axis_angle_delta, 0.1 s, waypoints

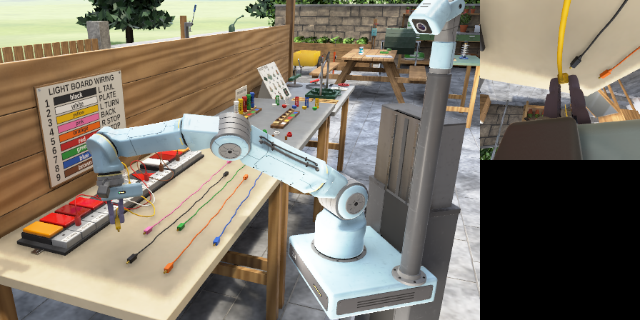R 708 -13 938, -3 29 -96, -100 -9 0, 12. Base. Camera 631 1047 1460, -23 -91 -33, -97 24 0

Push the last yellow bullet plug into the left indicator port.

position: -0.5 -1.2 2.2; rotation: -0.62 -0.13 0.77 19.5; gripper: 0.0
base: 0.0 0.0 0.0
